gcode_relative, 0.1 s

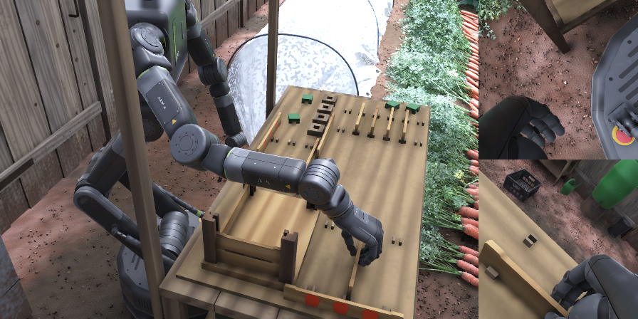R 571 -601 903, 0 0 -100, 99 -12 0, 3, tips 16 37 123, 21 57 124, 4 54 125, -12 52 121, -27 54 109. L 171 250 411, -65 5 -76, -76 8 65, 42, tips 15 -18 125, 21 -75 125, 4 -75 125, -12 -76 122, -27 -78 109. Base. Camera 368 -1355 1672, -7 82 -57, 100 8 -1

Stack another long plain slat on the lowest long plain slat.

T1 G91 G1 X0.0 Y0.0 Z7.0 A0.0 B0.0 C0.0 S0.0
T2 G91 G1 X0.0 Y0.0 Z0.0 A0.0 B0.0 C0.0 S41.5
